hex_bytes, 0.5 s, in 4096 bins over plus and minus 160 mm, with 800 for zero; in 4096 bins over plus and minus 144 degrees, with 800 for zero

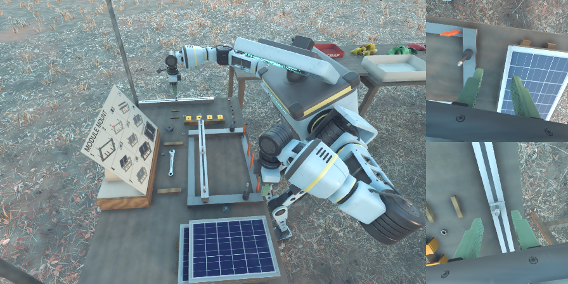R -242 746 1267, 0 100 0, -10 0 100, 44. L 164 620 446, -1 100 0, -3 0 -100, 42. Base. Camera 1643, 0 69 73, 100 0 0

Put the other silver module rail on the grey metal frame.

8008059648008008009A88008008008008008009DC800800800
